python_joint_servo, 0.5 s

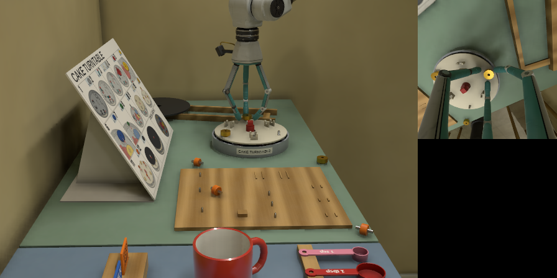R joints 68 101 -88 119 84 -70 -168, 332 -576 57, -1 1 -100, -99 -11 1, 35, tips 0 -24 200, 21 12 199, -21 13 199. Torso joints 410. Base. Camera 910 558 459, -36 -87 -35, -92 38 -1
arm.servo_j([1.185, 1.761, -1.536, 2.072, 1.462, -1.227, -2.924])
arm.gripper.move(0.035)
arm.move_thumb(0.000, -0.024, 0.200)
arm.move_index(0.021, 0.012, 0.199)
arm.move_middle(-0.021, 0.013, 0.199)
torso.move(0.410)
base.move(0.000, 0.000, 0.000)

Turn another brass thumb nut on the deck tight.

arm.servo_j([1.182, 1.766, -1.535, 2.069, 1.467, -1.226, -2.871])
arm.gripper.move(0.022)
arm.move_thumb(0.000, -0.015, 0.200)
arm.move_index(0.018, 0.010, 0.199)
arm.move_middle(-0.013, 0.007, 0.199)
